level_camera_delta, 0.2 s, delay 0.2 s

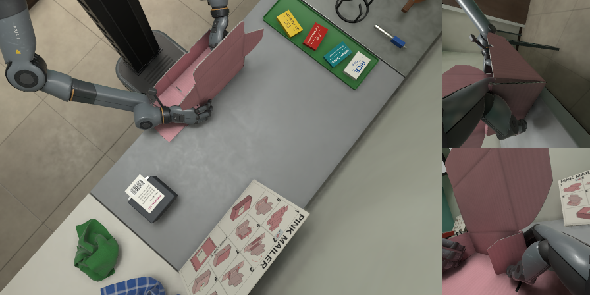R -60 982 304, 59 54 60, 80 -32 -51, 28, tips 17 24 124, 25 68 125, 6 68 125, -14 57 118. L 34 983 495, 58 72 -38, 59 -6 80, 34, tips 18 -21 123, 26 -73 124, 6 -69 124, -15 -69 121. Base. Camera 1011, 1 99 13, 100 -1 0

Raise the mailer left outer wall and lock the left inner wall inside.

R502514498502500502498t501501500i500498499m500500500r500506504 L505500494498497494477t501480496i499510499m500505499r500503500 B500500499
